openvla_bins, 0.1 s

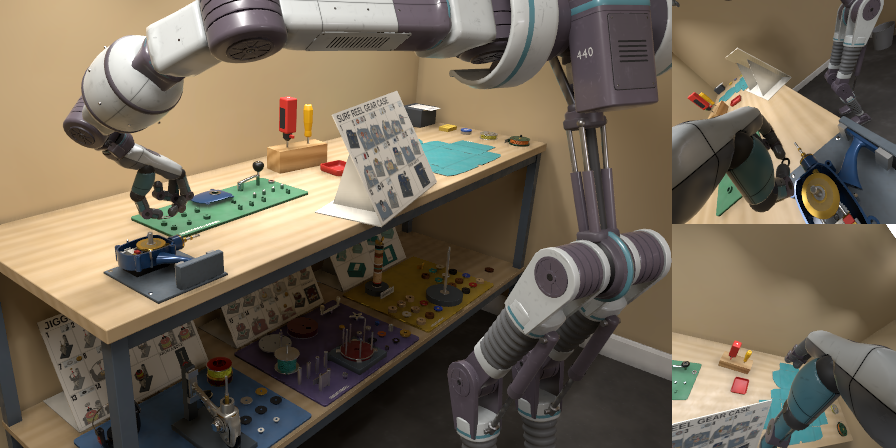R 165 -631 1653, -3 93 37, -43 -35 83, 119, tips 21 -14 152, 30 130 154, 6 130 155. L -362 -15 1337, -1 92 39, -76 25 -60, 2, tips 24 -42 134, 27 -73 136, 8 -56 78. Base. Camera 584, 3 -93 -37

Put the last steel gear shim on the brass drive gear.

128 128 128 128 128 128 255 128 128 128 128 128 128 128 128 128 124 131 118 128 128 128 0 128 128 128 128 128 128 128 128 128 128 128 128
